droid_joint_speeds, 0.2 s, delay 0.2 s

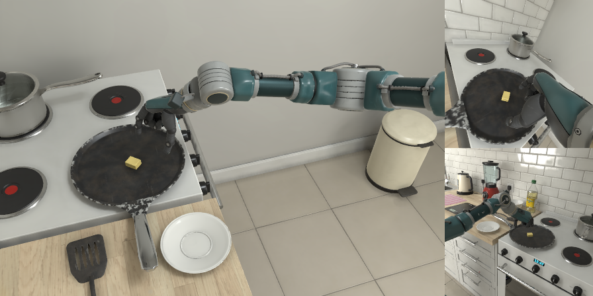R joints 59 23 -55 78 33 -60 59, 722 -26 1011, 16 32 -93, 98 -13 12, 50, tips 15 2 125, 15 91 125, 6 43 75, -10 40 66, -21 39 60. Torso joints 774. Camera 238 534 1688, 34 -63 -70, -88 -47 0

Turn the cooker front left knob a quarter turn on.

[-0.67, 0.37, 0.38, 0.68, -0.34, 0.36, 0.68, 0.48, 0.000, 0.000, 0.000, 0.000, 0.000, 0.000, 0.000, 0.000, 0.000, 0.000, 0.000, 0.000, 0.000, 0.000, 0.000, 0.000]
